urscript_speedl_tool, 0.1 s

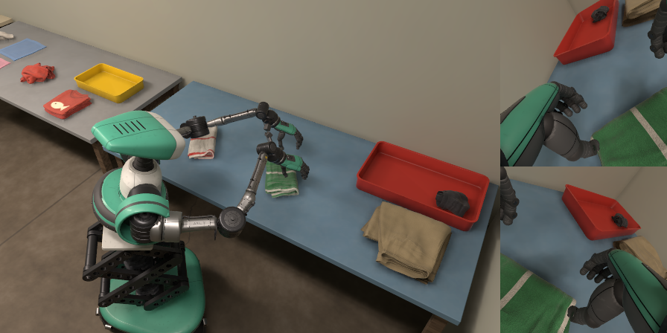R 154 1188 1215, 9 99 11, 99 -10 9, 55, tips 15 12 124, 21 82 125, 4 82 125, -12 82 122, -28 85 109. L 149 1189 1393, 11 99 -10, -99 11 2, 55, tips 15 -12 124, 21 -82 126, 4 -82 125, -13 -82 121, -28 -84 109. Base. Camera 1296, -2 68 73, 100 3 0

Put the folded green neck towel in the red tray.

speedl(in_tool([-0.011, 0.019, 0.136, 0.19, -0.04, 0.02]), a=5) # right
rq_move(110) # right
set_thumb([0.000, 0.000, 0.000]) # right
set_index([0.000, 0.000, 0.000]) # right
set_middle([0.000, 0.000, 0.000]) # right
set_ring([0.000, 0.000, 0.000]) # right
set_little([0.000, 0.000, 0.000]) # right
speedl(in_tool([0.010, -0.011, 0.137, -0.27, 0.05, -0.03]), a=5) # left
rq_move(109) # left
set_thumb([0.000, 0.000, 0.000]) # left
set_index([0.000, 0.000, 0.000]) # left
set_middle([0.000, 0.000, 0.000]) # left
set_ring([0.000, 0.000, 0.000]) # left
set_little([0.000, 0.000, 0.000]) # left
set_base([0.000, 0.000, 0.00])
